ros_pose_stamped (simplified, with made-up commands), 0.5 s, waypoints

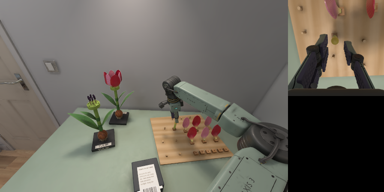R 776 -49 126, 13 -22 -97, -96 -26 -7, 30. Base. Head 14 31. Camera 243 22 591, 83 21 -52, 24 -97 0
pose: {position: {x: 0.7758, y: -0.0489, z: 0.1263}, orientation: {x: 0.784, y: -0.607, z: 0.119, w: 0.051}}
gripper: {position: 0.0300}
base: {forward: 0.0000, left: 0.0000, turn_left: 0.000}
head: {pan: 0.244, tilt: 0.549}

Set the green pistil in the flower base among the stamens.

pose: {position: {x: 0.7811, y: -0.0539, z: 0.0943}, orientation: {x: 0.784, y: -0.607, z: 0.124, w: 0.045}}
base: {forward: 0.0000, left: -0.0001, turn_left: 0.000}
head: {pan: 0.242, tilt: 0.549}
